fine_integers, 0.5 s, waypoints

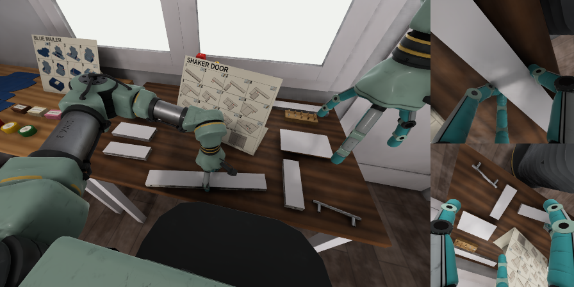R 403 -205 288, 0 0 -100, 0 100 0, 142, tips 0 -82 147, 71 41 147, -71 41 147. L 399 103 16, 0 0 -100, -100 1 0, 42, tips 0 55 146, -5 -12 144, -16 -10 141. Base. Head 13 48. Camera 103 18 531, 65 15 -75, 23 -97 0
40312,-20519,28824,6,-31393,-12,14210,0,-8183,14668,7068,4080,14675,-7070,4080,14674,39947,10274,1624,-22096,22318,-2,4171,0,5491,14638,-481,-1158,14367,-1610,-1032,14120,0,0,0,2308,8377

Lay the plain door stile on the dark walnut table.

40306,-20532,28823,7,-31391,-14,12341,0,-6983,14668,6068,3480,14675,-6070,3480,14674,39929,10281,3206,-22109,22307,0,2648,0,2430,14145,-1785,1753,12502,-364,-216,13454,8,8,2,2308,8377
